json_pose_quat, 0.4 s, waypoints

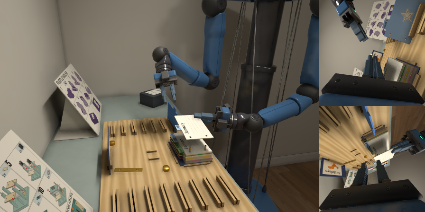R 399 -272 189, 49 47 -73, -52 83 19, 28. L 385 -155 132, 40 -91 6, -8 -10 -99, 2. Base. Camera 1171 103 489, -82 -45 -36, -49 87 1
{"right": {"position": [0.399, -0.272, 0.189], "rotation": [0.315, -0.223, 0.904, 0.184], "gripper": 0.028}, "left": {"position": [0.385, -0.155, 0.132], "rotation": [0.110, -0.178, 0.661, -0.721], "gripper": 0.002}, "base": [0.000, 0.000, 0.000]}

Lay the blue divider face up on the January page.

{"right": {"position": [0.393, -0.241, 0.154], "rotation": [0.219, -0.303, 0.921, 0.107]}, "left": {"position": [0.383, -0.156, 0.104], "rotation": [0.105, -0.187, 0.668, -0.713], "gripper": 0.000}}
